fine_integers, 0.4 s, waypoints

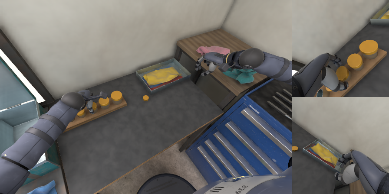R 559 -252 214, 21 4 -98, 96 19 21, 23, tips 15 28 125, 24 66 126, 6 65 125, -10 40 66, -21 39 60. L 604 300 68, 2 -7 -100, -100 1 -2, 58, tips 15 -10 125, 24 -83 126, 7 -83 125, -10 -40 63, -21 -39 59. Base. Camera 170 213 665, 55 -26 -80, -33 -94 8
55940,-25216,21359,19023,23170,2469,2251,1502,2789,12454,2404,6581,12580,625,6499,12512,-1022,4032,6602,-2112,3865,5976,60382,29989,6803,21850,-22078,1055,5824,1477,-989,12462,2358,-8311,12552,653,-8316,12507,-995,-4037,6293,-2111,-3862,5889,0,0,0

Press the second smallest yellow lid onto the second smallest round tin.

55931,-25221,21359,19023,23169,2468,2267,1456,2737,12415,2403,6575,12581,627,6494,12515,-1027,4038,6593,-2080,3856,5984,60354,29826,9479,21849,-22079,1057,5864,1489,-927,12463,2339,-8333,12550,649,-8362,12509,-993,-4036,6595,-2079,-3867,5936,0,1,-1
